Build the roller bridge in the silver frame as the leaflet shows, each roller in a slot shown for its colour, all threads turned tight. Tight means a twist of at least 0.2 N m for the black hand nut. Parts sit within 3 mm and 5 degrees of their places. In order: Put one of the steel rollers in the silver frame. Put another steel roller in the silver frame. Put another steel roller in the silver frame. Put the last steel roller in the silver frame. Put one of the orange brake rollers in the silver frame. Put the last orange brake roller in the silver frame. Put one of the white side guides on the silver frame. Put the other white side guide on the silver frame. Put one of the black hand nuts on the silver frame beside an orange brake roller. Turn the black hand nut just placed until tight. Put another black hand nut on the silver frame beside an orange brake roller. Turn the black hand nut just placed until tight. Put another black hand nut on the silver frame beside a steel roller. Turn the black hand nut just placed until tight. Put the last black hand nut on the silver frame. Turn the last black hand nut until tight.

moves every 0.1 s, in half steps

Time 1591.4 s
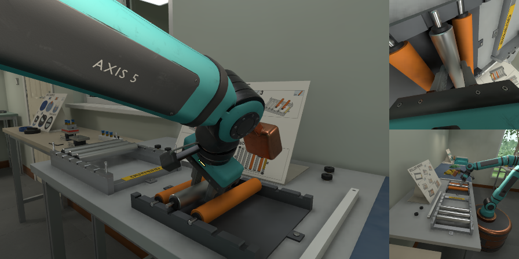C510 R501556375486581557437448558031

hold
hold
hold
hold
hold
hold
hold
hold
hold
hold
hold
hold
hold
hold
hold
hold
hold
hold
hold
hold
hold
hold
hold
hold
hold
hold
hold
hold
hold
hold
R499488496
hold
hold
hold
hold
hold
hold
hold
hold
hold
hold
hold
hold
hold
hold
hold
hold
hold
hold
hold
hold
hold
hold
R501488498
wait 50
R501488496
hold
hold
hold
hold
hold
hold
hold
hold
hold
hold
hold
hold
hold
hold
hold
hold
hold
hold
hold
hold
hold
hold
hold
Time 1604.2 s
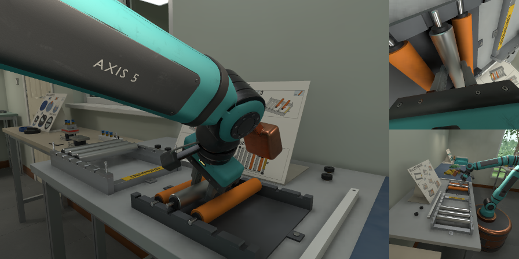C510 R501555375486581557438448558031

hold
hold
R499488496
hold
hold
hold
hold
hold
hold
hold
hold
hold
hold
hold
hold
hold
hold
hold
hold
hold
hold
hold
hold
hold
hold
hold
hold
hold
hold
hold
hold
hold
hold
hold
hold
hold
hold
hold
hold
hold
hold
hold
hold
hold
hold
hold
hold
hold
R499488498
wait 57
R501488498
hold
hold
hold
hold
hold
hold
hold
hold
hold
hold
hold
hold
hold
hold
hold
hold
hold
hold
hold
hold
hold
hold
hold
hold
R501488496
hold
hold
hold
hold
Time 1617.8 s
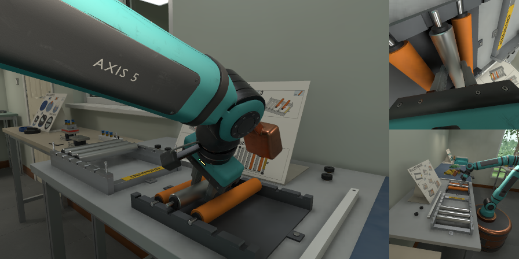C510 R501555375486581557438448558031

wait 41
R499488496
hold
hold
hold
hold
hold
hold
hold
hold
hold
hold
hold
hold
hold
hold
hold
hold
hold
hold
hold
hold
hold
hold
hold
hold
hold
hold
hold
hold
hold
hold
hold
hold
hold
hold
hold
R499488498
hold
hold
hold
hold
